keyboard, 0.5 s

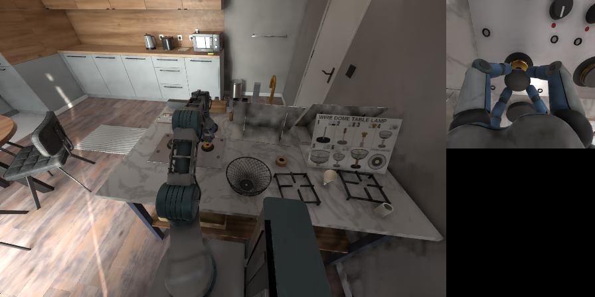R -107 618 759, 0 100 0, -68 0 73, 48, tips 0 -37 157, 28 0 156, 0 30 156, -40 0 157. Base. Head -83 43. Camera 1565, 0 68 73, 100 0 0

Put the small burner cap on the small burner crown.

> f38 s1 x14 index 0 1 0 middle 1 0 1 ring 0 1 0
